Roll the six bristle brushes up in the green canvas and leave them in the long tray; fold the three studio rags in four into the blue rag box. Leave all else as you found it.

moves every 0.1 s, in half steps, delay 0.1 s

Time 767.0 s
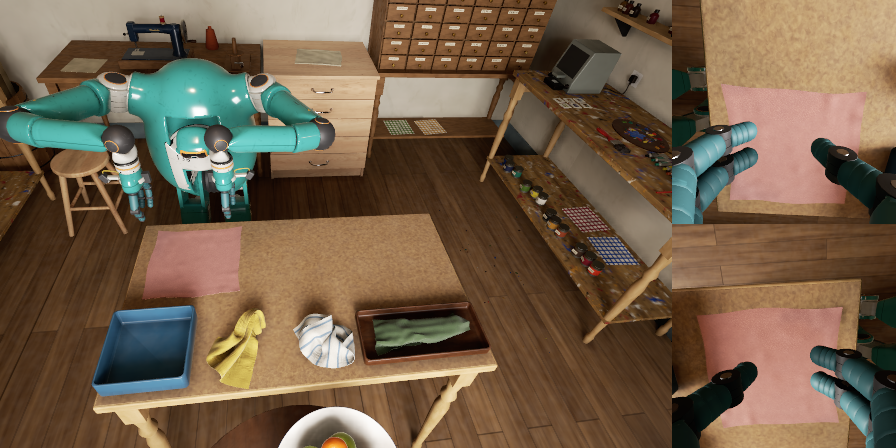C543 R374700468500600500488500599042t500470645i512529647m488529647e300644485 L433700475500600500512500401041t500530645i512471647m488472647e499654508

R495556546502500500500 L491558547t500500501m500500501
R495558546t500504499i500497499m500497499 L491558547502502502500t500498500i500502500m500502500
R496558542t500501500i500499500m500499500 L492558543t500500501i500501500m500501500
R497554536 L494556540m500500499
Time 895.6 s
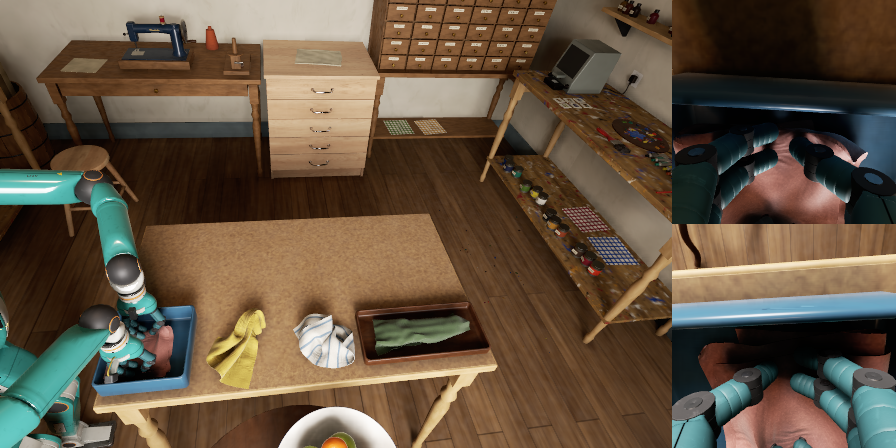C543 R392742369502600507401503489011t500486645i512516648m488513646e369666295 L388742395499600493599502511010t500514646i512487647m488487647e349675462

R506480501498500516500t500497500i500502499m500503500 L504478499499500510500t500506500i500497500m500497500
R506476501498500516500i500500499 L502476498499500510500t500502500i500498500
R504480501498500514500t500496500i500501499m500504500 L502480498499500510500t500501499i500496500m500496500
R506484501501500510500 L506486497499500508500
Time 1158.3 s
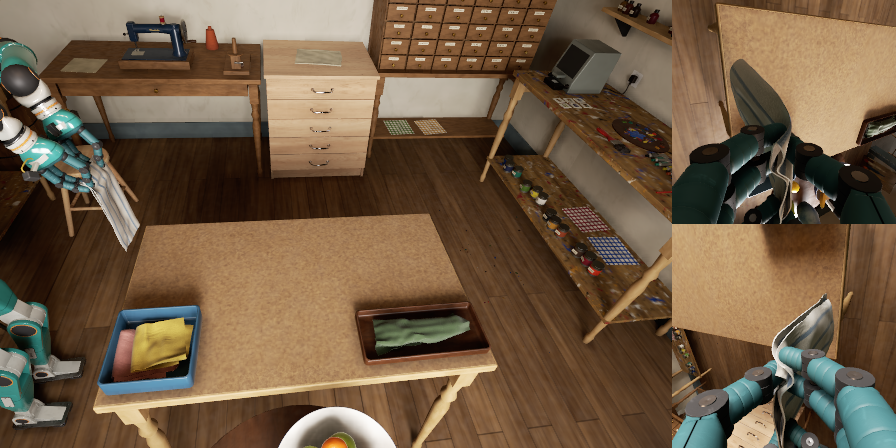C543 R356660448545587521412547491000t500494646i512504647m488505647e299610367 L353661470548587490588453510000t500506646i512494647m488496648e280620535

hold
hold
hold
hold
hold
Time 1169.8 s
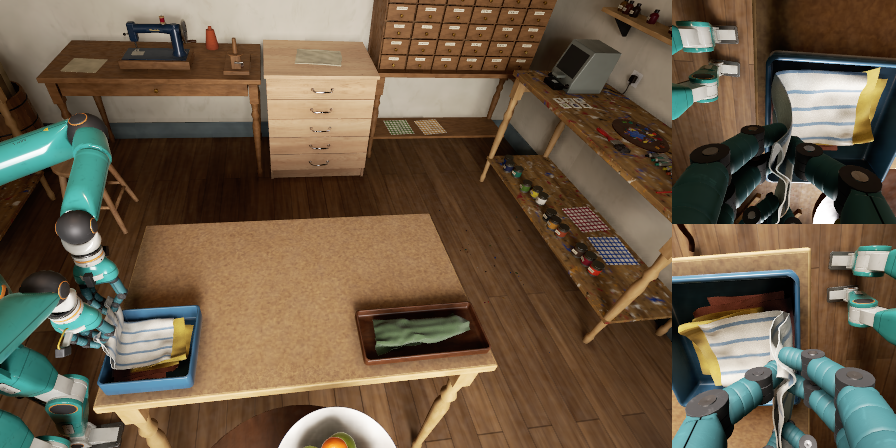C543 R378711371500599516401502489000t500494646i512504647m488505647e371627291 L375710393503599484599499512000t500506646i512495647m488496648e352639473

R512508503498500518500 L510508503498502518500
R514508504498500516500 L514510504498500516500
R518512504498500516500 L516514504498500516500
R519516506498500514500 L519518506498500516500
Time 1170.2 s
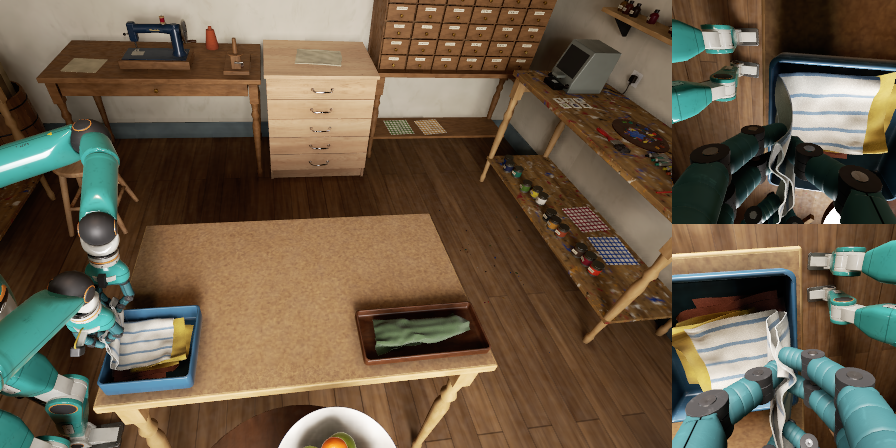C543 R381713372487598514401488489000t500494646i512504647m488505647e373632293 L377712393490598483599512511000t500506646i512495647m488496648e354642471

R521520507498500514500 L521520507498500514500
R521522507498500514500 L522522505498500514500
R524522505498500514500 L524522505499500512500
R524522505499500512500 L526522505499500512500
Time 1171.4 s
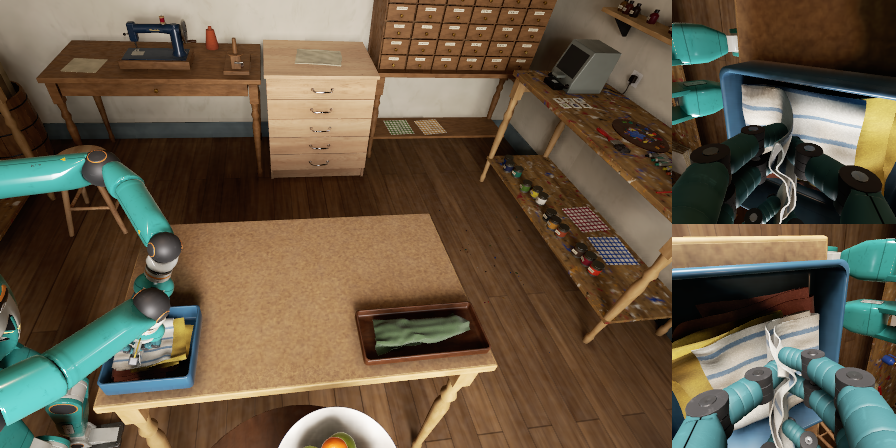C543 R394727375460591511408461489000t500494646i512504647m488505647e378651307 L391727396464591481592539510000t500506646i512495647m488496647e360657461

R521524507499500506500 L522524505499500508500
R518522504499500506500 L518524504499500508500
R514518504499500506500 L514520502499500506500
R510514501 L510514501
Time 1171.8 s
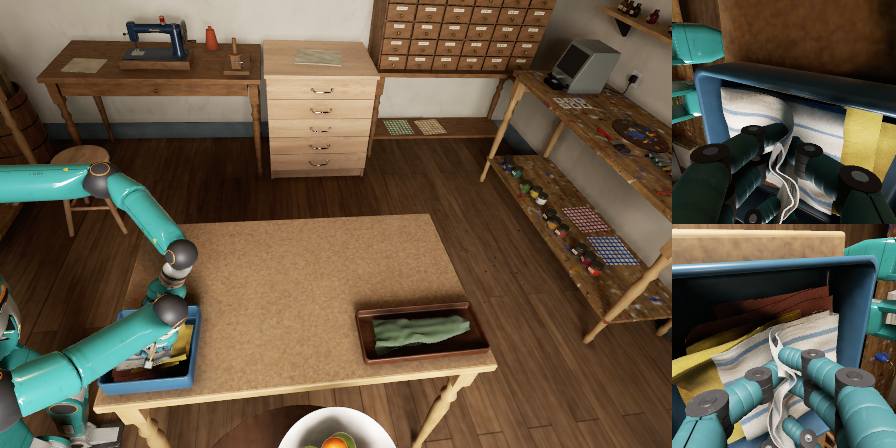C543 R398732376455589511411456489000t500494646i512504647m488505647e379657314 L395732397458589480589544510000t500506646i512495647m488496647e362663455

R506508501500500502500 L506506501500500502500
hold
L500500500
hold
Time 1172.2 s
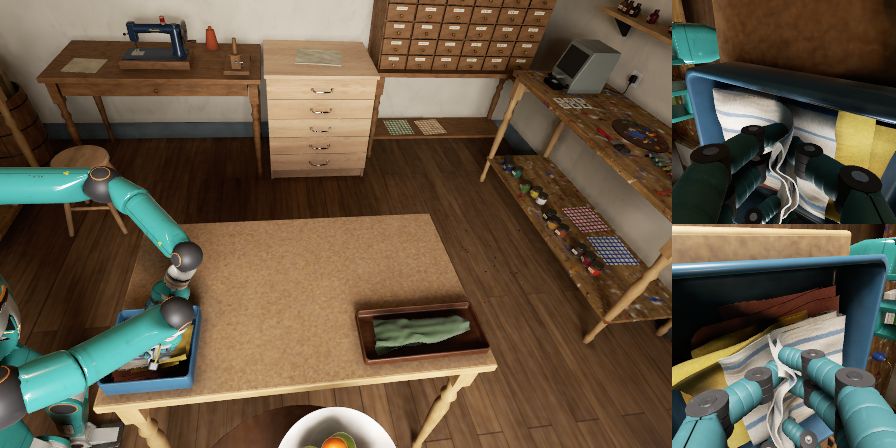C543 R399734376454588511411455489000t500494646i512504647m488505647e378660316 L396733397457588480588546510000t500506646i512495647m488496647e363664452

Rt500522487 Li500518491m500519490
R502500500500500496500t500516490i500488493m500487493 L502502500500500496500t500483490i500513493m500513493
R502500500501502492500t500506496i500496497m500495497 L504502500501500492500t500493496i500505497m500504497
R504502500501502490500t500494499i500508499m500506499 L506500501501500490500t500506499i500494499m500492499
R504502500501500488500t500497499i500505500m500503499 L506500501501500488500t500502499i500498499m500496499
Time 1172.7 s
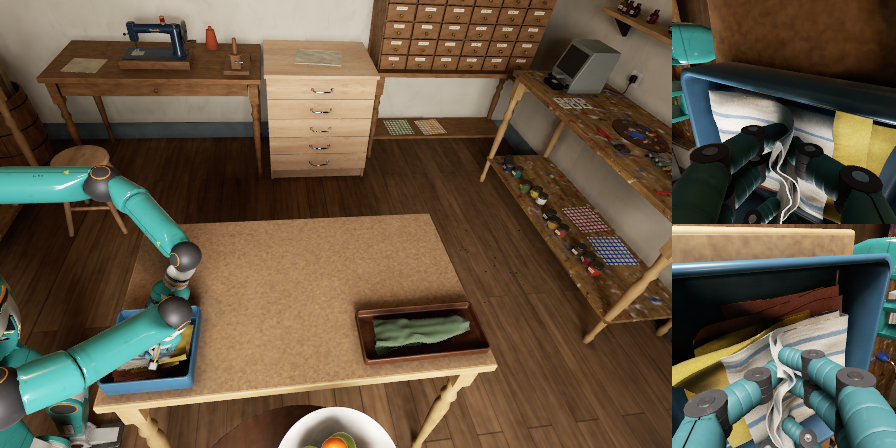C543 R400734376456589511410457490000t500493646i512504646m488505647e378659315 L397734397459589480590543510000t500506646i512495647m488496647e363664453

R504502498501500488500t500490500i500511500m500511500 L506502501502500486500t500510499i500490500m500489499
R504502498502500486500t500495500i500506500m500506500 L506502501502500486500t500505500i500495500m500495500
R504504500502500486500t500492500i500508500m500508500 L506502503502500486500t500508500i500492500m500492500
R506502501501500488500t500496500m500504500e501480490 L506500501502500486500
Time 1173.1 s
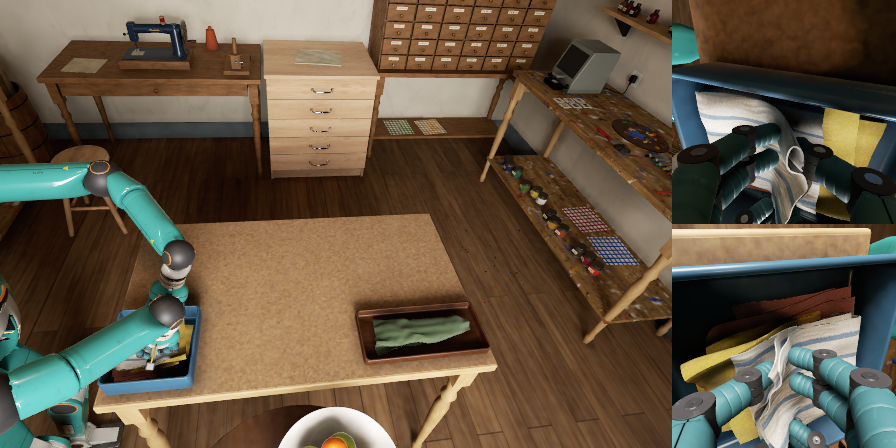C543 R401734376465593512407466489010t500486645i512513646m488513646e379657312 L398734398468593481593534510009t500514645i512488646m488487646e362662456

R504500500501500488500t500495500i500505500m500505500 L506500501501500488500t500505500i500494500m500495500
R506500501501500488500t500496500i500505500m500505500 L508500503501500490500t500504500m500496500
R508500501501500490500t500496500 L508500501501500490500t500504500i500496500m500496500
R506500501501500492500t500496500i500504500m500505500 L506500501501500490500t500505500i500496500m500495500
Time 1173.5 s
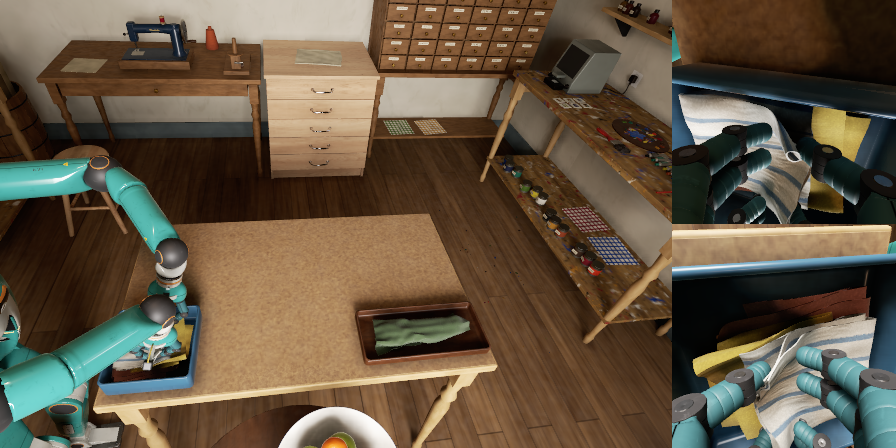C543 R402735376474596513404475489021t500480645i512518646m488518646e379653309 L400734398477595482596526510020t500519645i512482646m488482646e361660459

R506500501501500490500 L506500501501500490500i500496500
R508500501501500490500t500496500i500504500m500504500 L508500501501498490500t500504500i500495500m500496500
R506500501501500492500 L506500501501500490500m500497500
R506500501501500490500 L506500501501500490500
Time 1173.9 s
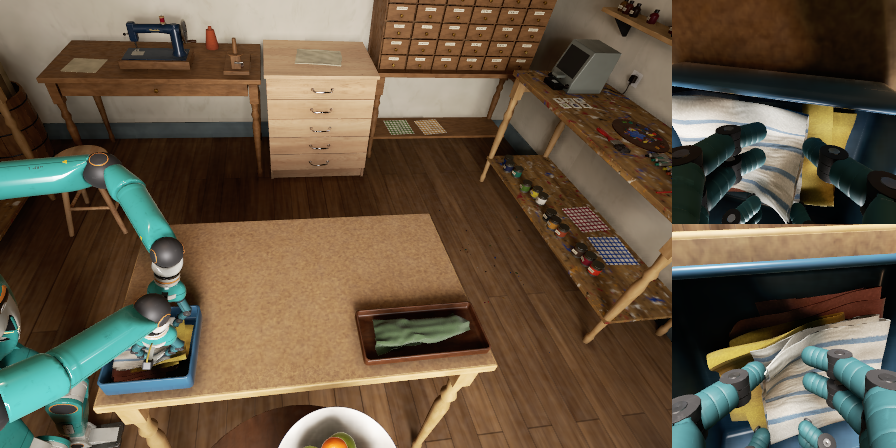C543 R404735376480597514402482489029t500476645i512522646m488523646e379651308 L402735398484597482598518511029t500524645i512478646m488478646e360659461

R506500501501500488500 L506498501501500490500
R506498501501500488500 L506498501501500490500e497486506
R506498501501500488500 L506498501501500488500
R506496501501500488500 L506496501501500488500
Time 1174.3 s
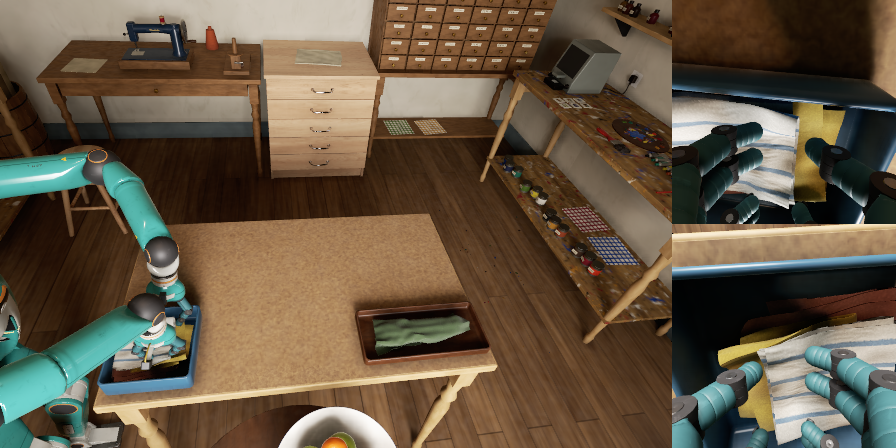C543 R406735377488598514401490489033t500474645i512524646m488524646e379649307 L403735398491598483599511511033t500525645i512475646m488476646e360657462

R504498500501500490500 L504498500501500490500
R504498500501500492500 L504498500501500492500
hold
L502500500
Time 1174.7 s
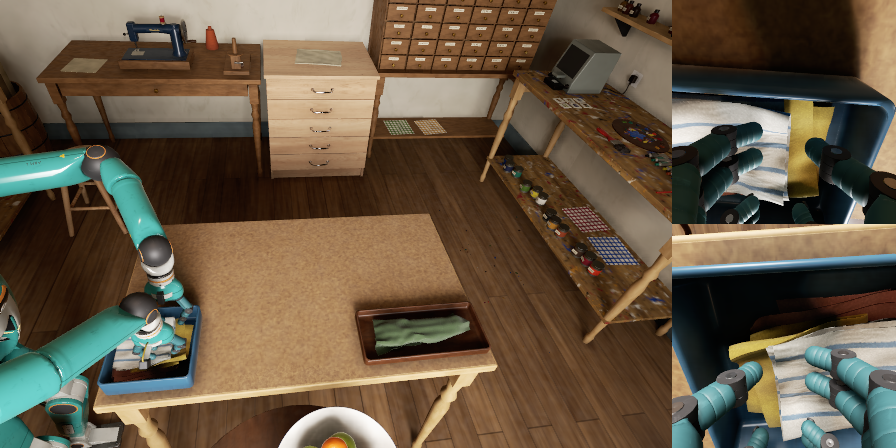C543 R407734377496599515401498488033t500474645i512524646m488524646e378647306 L404734398499599484599503511033t500525645i512475646m488476646e359655464

hold
hold
R500492500500500498500m500501500 L500490500500500498500t500501500
R498484500500500496500t500499500i500501500 L498482500501500494500i500499500m500499500
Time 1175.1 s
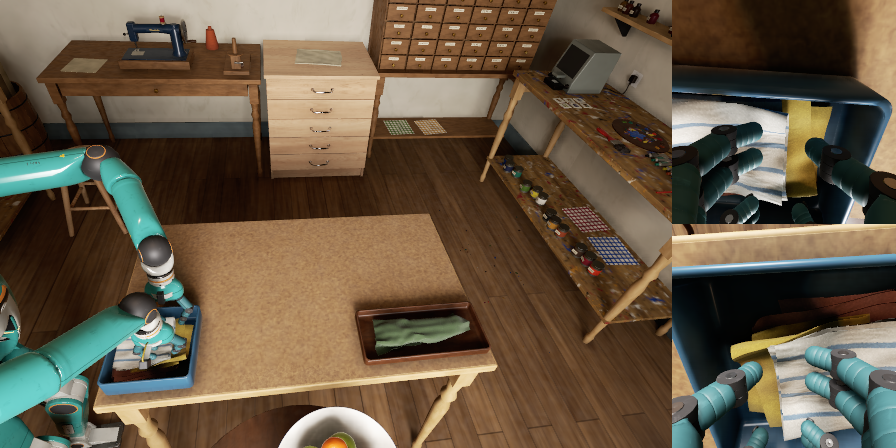C543 R407734377496599515401498489033t500474645i512524646m488524646e378646305 L404734398499599484599502511033t500525645i512475646m488476646e359655464

R498476498501500494500 L498476498501500492500
R498474498501500494500m500501500 L498474498501500494500t500501500
R498472500501500492500t500499500i500501500 L498472500501500494500m500499500
R498470500501500492500t500496500i500504500m500504500 L498470500503500494500t500504500i500497500m500496500
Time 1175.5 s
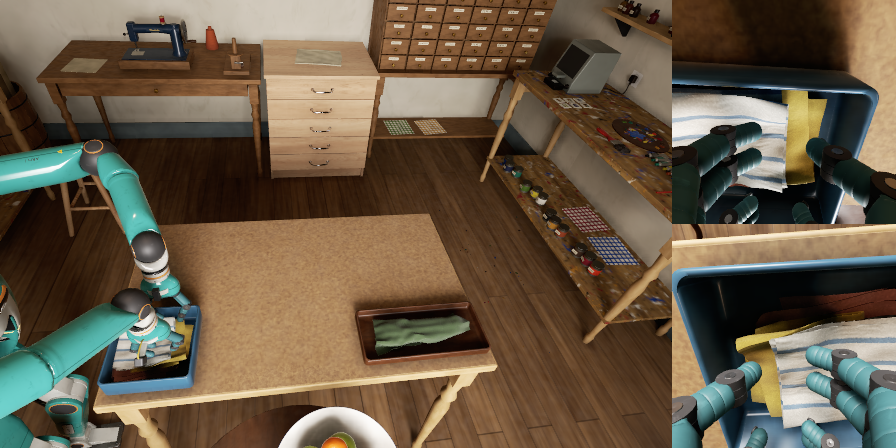C543 R407729376500599516401502489035t500474645i512525646m488525646e378643304 L404729398504599484599498511035t500526645i512475646m488475646e359652465

R496470496501500494500 L496468500501500494500
R493468493501500494500t500496500i500504500m500504500 L492468501501500494500t500504500i500496500m500496500
R489468491501500494500t500496500i500504500m500504500 L488468503501500494500t500504500i500496500m500496500
R487464488501500494500t500496500i500505500m500504500 L486464502501500494500t500504500i500495500m500496500
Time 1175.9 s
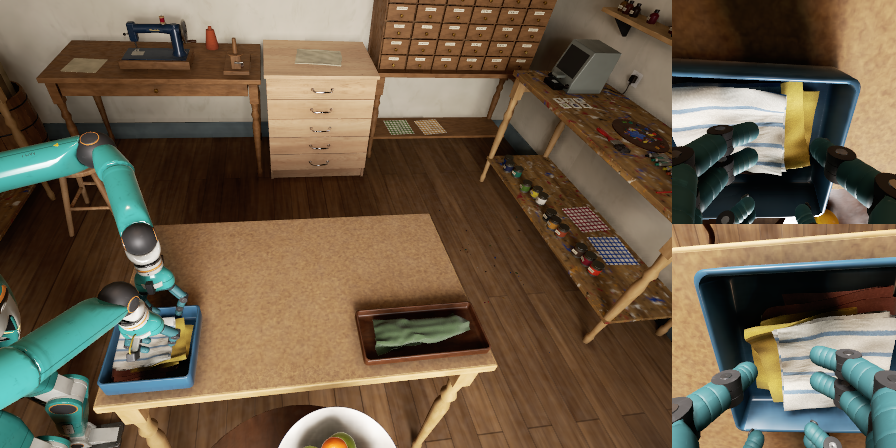C543 R406722376506598516401508489043t500469645i512529646m488529646e376636300 L403722398509599485599492511042t500530645i512471646m488471646e357646468

R484464484501500494500t500495500i500505500m500505500 L483464506501500494500t500505500i500495500m500495500
R482462482501500494500i500504500m500504500 L479462506501500494500i500496500
R482466480501500494500t500495500i500505500m500505500 L479464506501500494500t500505500i500495500m500495500
R482466480501500494500m500504500 L479466506501500494500m500496500
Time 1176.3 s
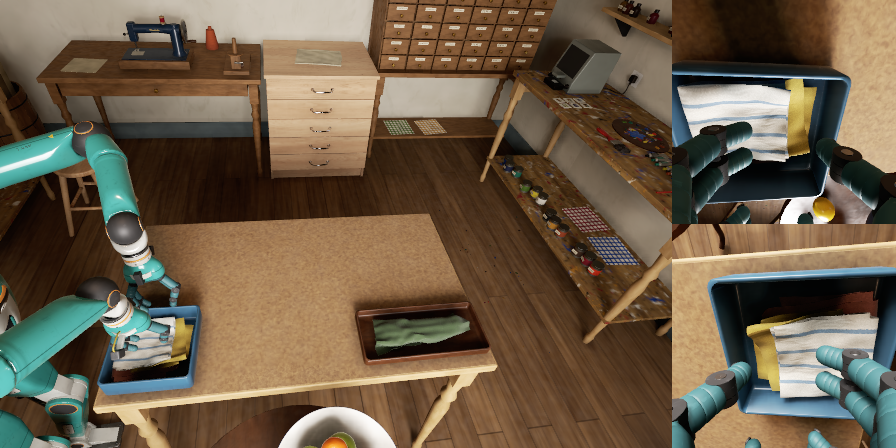C543 R403715373510598517401512489052t500465645i512534646m488533646e374631296 L400715399513598486599488511051t500535645i512467646m488467646e354642471

R484470482500500496500t500495500i500506500m500506500 L481468506501500494500t500506500i500494500m500494500
R486472484500500496500i500504500m500504500 L483472506t500504500m500496500
R487478486t500494500i500506500m500506500 L485478504502500498500t500506500i500494500m500494500
R491484491500500498500 L490484503502500498500
